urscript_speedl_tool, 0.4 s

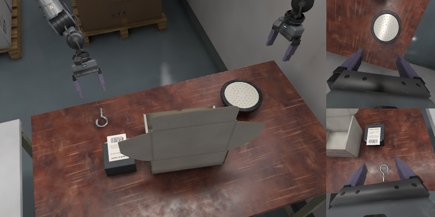R -286 903 741, 24 74 -62, -93 0 -37, 82. L 450 794 863, -13 98 -13, -39 7 92, 94. Base. Camera 1102, 0 81 59, 100 0 0

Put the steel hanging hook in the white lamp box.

speedl(in_tool([-0.061, 0.000, 0.067, 0.00, 0.00, 0.00]), a=5) # right
rq_move(33) # right
speedl(in_tool([-0.016, 0.006, 0.090, 0.00, 0.00, 0.00]), a=5) # left
rq_move(0) # left
set_base([0.000, 0.000, 0.000])
